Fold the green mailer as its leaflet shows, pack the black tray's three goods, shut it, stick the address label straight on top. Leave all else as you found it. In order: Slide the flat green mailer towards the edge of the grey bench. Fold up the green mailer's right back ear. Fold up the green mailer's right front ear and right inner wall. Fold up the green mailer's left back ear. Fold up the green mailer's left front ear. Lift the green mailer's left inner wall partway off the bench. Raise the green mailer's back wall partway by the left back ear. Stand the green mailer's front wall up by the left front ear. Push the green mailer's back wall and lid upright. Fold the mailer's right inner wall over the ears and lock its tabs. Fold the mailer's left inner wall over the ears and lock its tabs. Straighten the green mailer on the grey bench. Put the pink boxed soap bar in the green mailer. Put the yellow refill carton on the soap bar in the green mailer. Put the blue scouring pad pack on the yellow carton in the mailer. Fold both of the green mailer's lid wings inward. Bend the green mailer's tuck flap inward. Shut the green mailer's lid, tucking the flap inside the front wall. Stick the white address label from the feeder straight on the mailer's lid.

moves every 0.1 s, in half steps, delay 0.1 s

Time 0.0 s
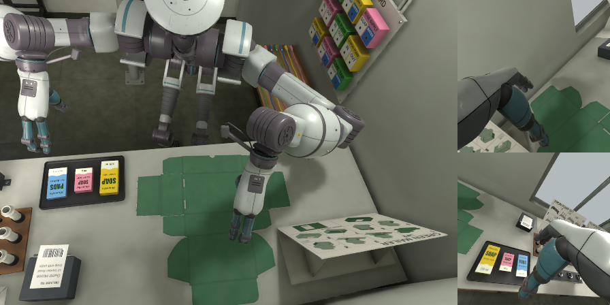C559 R403684370500600500491500400119t521486652i530630654m506630655e321684455 L535680314500600500510500600119t522514652i530370654m506370654e626680391

hold
E510498
E535494
E569488
E600482
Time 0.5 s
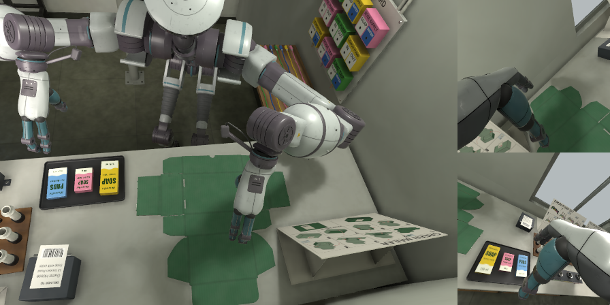C559 R403684370500600500491500400119t521486652i530630654m506630655e321684455 L535680314500600500510500600119t522514652i530370654m506370654e626680391

E617478
E617478
E598482
E565489
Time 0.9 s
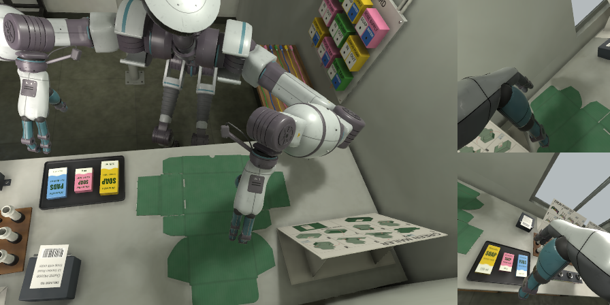C559 R403684370500600500491500400119t521486652i530630654m506630655e321684455 L535680314500600500510500600119t522514652i530370654m506370654e626680391

hold
hold
hold
hold
